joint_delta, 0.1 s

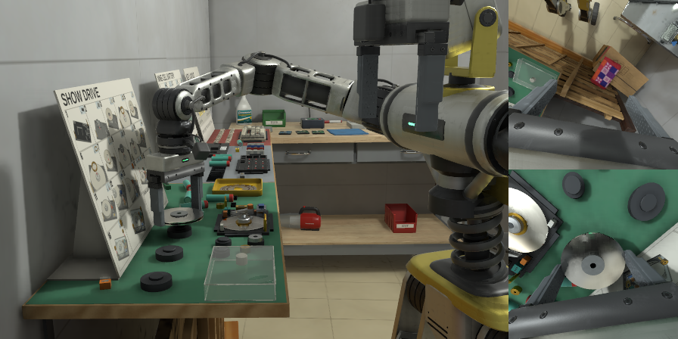R joints 111 39 -115 88 -73 80 -85, 498 -213 1053, 0 0 -100, 78 63 0, 94. L joints 155 54 -114 110 -46 106 -126, 310 240 1284, 0 0 -100, 0 100 0, 110. Torso joints 476. Base. Camera 608 734 1348, -26 -94 -22, -96 27 -2

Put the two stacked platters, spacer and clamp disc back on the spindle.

R537516489541515507583485 L500501500502499499500500 T501 B500500500
